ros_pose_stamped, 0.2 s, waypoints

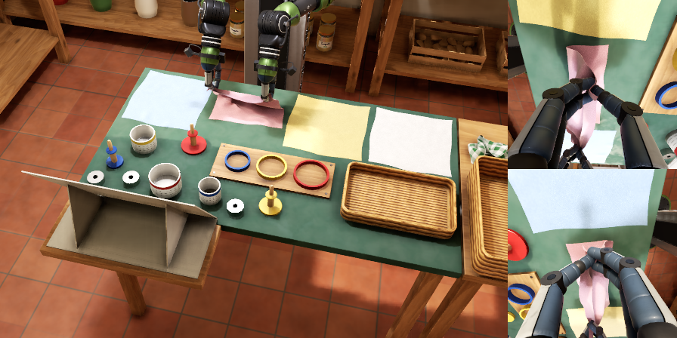R 422 -110 92, -1 0 -100, -100 0 1, 0, tips 0 -5 145, 12 2 145, -12 5 146. L 443 74 99, 0 0 -100, 100 0 0, 0, tips 0 4 145, 12 -4 146, -12 -3 146. Base. Camera 1642 294 1187, -63 -13 -76, -23 97 1
right_pose: {position: {x: 0.4222, y: -0.1100, z: 0.0920}, orientation: {x: 0.706, y: -0.709, z: -0.003, w: 0.002}}
right_gripper: {position: 0.0000}
right_thumb: {thumb_x: 0.0000, thumb_y: -0.0046, thumb_z: 0.1446}
right_index: {index_x: 0.0115, index_y: 0.0017, index_z: 0.1454}
right_middle: {middle_x: -0.0115, middle_y: 0.0045, middle_z: 0.1458}
left_pose: {position: {x: 0.4428, y: 0.0738, z: 0.0989}, orientation: {x: -0.706, y: -0.708, z: 0.000, w: 0.000}}
left_gripper: {position: 0.0000}
left_thumb: {thumb_x: 0.0000, thumb_y: 0.0038, thumb_z: 0.1451}
left_index: {index_x: 0.0115, index_y: -0.0042, index_z: 0.1462}
left_middle: {middle_x: -0.0115, middle_y: -0.0028, middle_z: 0.1462}
base: {forward: 0.0000, left: 0.0000, turn_left: 0.000}

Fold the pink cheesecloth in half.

right_pose: {position: {x: 0.4121, y: -0.1023, z: 0.1245}, orientation: {x: 0.704, y: -0.710, z: -0.004, w: 0.001}}
right_thumb: {thumb_x: 0.0000, thumb_y: 0.0267, thumb_z: 0.1223}
right_index: {index_x: 0.0115, index_y: -0.0216, index_z: 0.1315}
right_middle: {middle_x: -0.0115, middle_y: -0.0205, middle_z: 0.1316}
left_pose: {position: {x: 0.4234, y: 0.0819, z: 0.1276}, orientation: {x: -0.709, y: -0.705, z: 0.000, w: 0.001}}
left_thumb: {thumb_x: 0.0000, thumb_y: -0.0286, thumb_z: 0.1223}
left_index: {index_x: 0.0115, index_y: 0.0215, index_z: 0.1304}
left_middle: {middle_x: -0.0115, middle_y: 0.0232, middle_z: 0.1303}
base: {forward: 0.0001, left: 0.0004, turn_left: 0.000}
